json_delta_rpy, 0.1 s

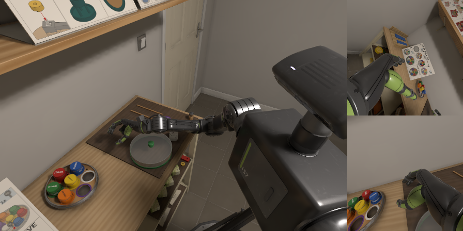R 503 -430 120, 78 23 -58, 39 -91 16, 54, tips 15 12 124, 24 81 126, 6 81 125, -10 40 66, -22 39 59. L 392 305 299, 45 -89 -9, -84 -45 30, 96, tips 15 12 123, 21 -106 124, 4 -106 125, -13 -107 122, -28 -104 102. Base. Camera 404 241 795, -19 -74 -64, -98 21 4

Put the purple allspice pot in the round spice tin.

{"right": {"position": {"x": -17.3, "y": -7.8, "z": -1.2}, "rotation": {"roll": 0.4, "pitch": -0.3, "yaw": -4.1}}, "left": {"position": {"x": -0.3, "y": 0.4, "z": 0.0}}}
